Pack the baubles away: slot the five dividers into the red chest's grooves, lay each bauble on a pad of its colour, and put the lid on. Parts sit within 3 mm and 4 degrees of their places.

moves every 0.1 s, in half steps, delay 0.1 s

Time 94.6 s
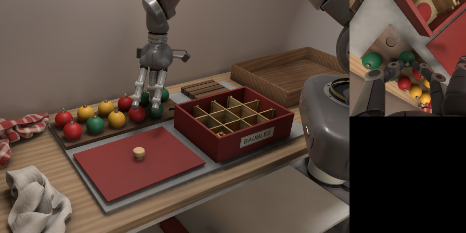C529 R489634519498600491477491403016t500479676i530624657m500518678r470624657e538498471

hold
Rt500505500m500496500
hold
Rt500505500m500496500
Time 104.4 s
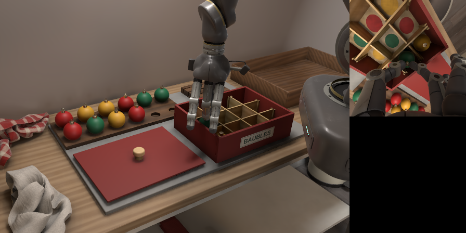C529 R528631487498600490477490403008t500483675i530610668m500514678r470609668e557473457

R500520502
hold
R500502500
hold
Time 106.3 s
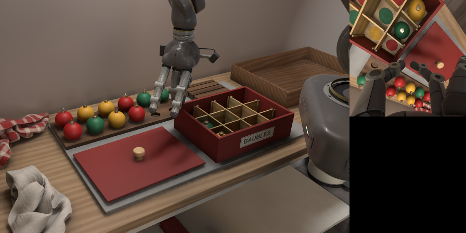C529 R504622492497600491463491408012t500482676i530624657m500516678r470624657e550474453

R398500519502520502500
R398502519502520500500i500502498
R400502519502518502500
R406502520500518502500
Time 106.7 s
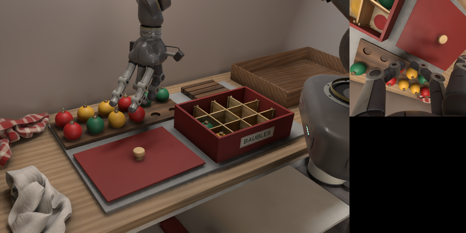C529 R481622496496600492449491415012t500482676i530622659m500516678r470625657e537483452

R414504518500516502500i500503497
R429508514502514502500
R445512511502510502500
R467514508500506502500
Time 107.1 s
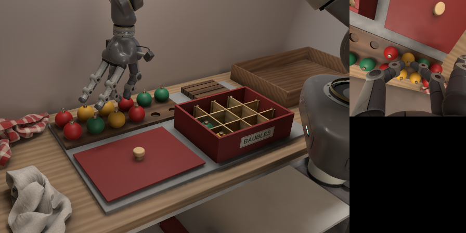C529 R464623500495600493439492421012t500482676i530622659m500516678r470625657e527493453

R486514503
R496508501
hold
hold
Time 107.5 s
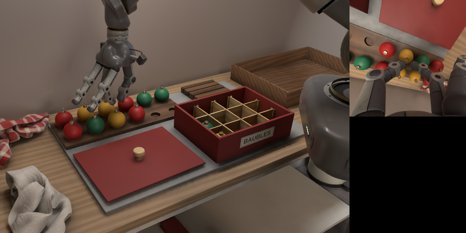C529 R460626500495600493437491422012t500482676i530622659m500516678r470625657e524497454

hold
R498512500t500498500m500502500
R496524501
R498532500
R498532500
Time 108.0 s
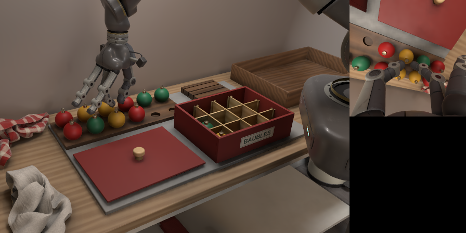C529 R460628500495600493438491422014t500481676i530622659m500518678r470625657e523499454

R500524500
R500518500
hold
hold
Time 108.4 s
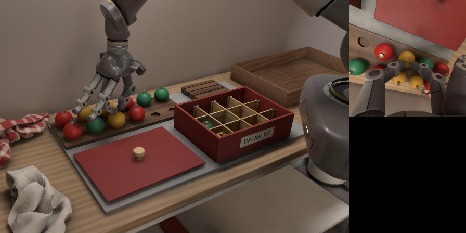C529 R460634500495600493437491422015t500480676i530622659m500518678r470625657e522502456

hold
hold
Rt500504500i500503497m500496500
Rt500505500m500495500
Rm500495500
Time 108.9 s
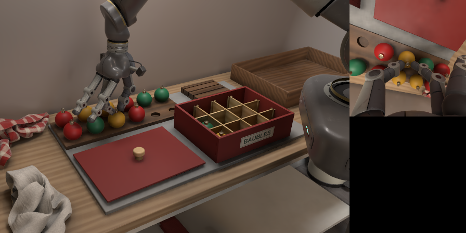C529 R460634501495600493438491422013t500481676i530622660m500517678r470625657e522502456

Rt500502500i500502498m500497499r500499501
Ri500501499r500497502
Rt500502499i500499500m500496498r500497503
Rm500497499r500497502
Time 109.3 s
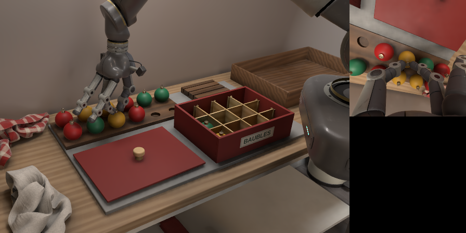C529 R460634501495600493438491422009t500483676i530620661m500515678r470622659e522502456

Ri500501499r500495504
hold
Rt500503499i500504497m500496499r500496503
Ri500502498m500495498r500496503
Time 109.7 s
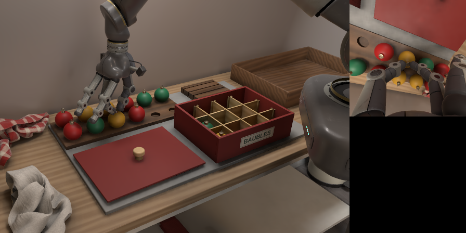C529 R460634501495600493438491422009t500483676i530616664m500515678r470618663e522502456

Ri500501499r500495504
R500498500t500504499i500499501r500495504
Ri500496503r500496503
R502496500
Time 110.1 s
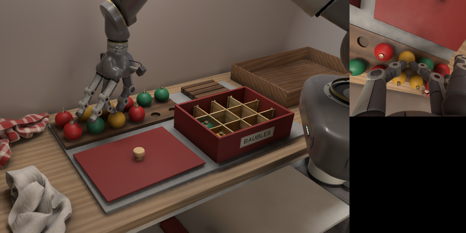C529 R460634501495600493438491422008t500483676i530618663m500514678r470613667e522502456

Ri500498501e496498491
R500496500i500498501
R498496498i500498501r500499500
Ri500496503
